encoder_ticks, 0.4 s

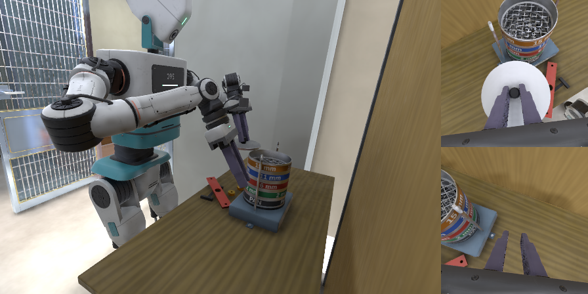R joints 67 49 -65 119 -126 87 57, 521 -190 958, 50 5 -87, 11 -99 1, 26. L joints 55 50 -48 135 -114 96 42, 416 156 980, 38 -21 -90, -48 -88 0, 21. Torso joints 373. Base. Camera 657 -741 1224, -34 89 -30, 92 38 7
2806,2601,1305,3398,615,3042,2696,26,2679,2621,1503,3585,749,3139,2522,21,373,0,0,2048

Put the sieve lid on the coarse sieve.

2808,2601,1306,3398,618,3043,2695,26,2853,2431,1417,3433,766,3195,2564,0,371,0,0,2048
